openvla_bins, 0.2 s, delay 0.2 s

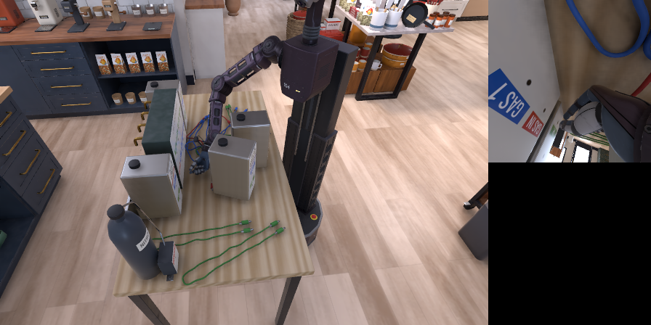R -243 38 1223, -50 46 -73, 3 85 52, 0, tips 13 31 105, 14 47 106, 6 36 62, -8 34 55, -18 33 50. Base. Camera 1830, 0 -70 -71

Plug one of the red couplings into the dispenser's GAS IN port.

127 129 128 128 128 128 1 129 138 124 130 118 124 128 128 126 128 128 126 128 128 126 128 128 128
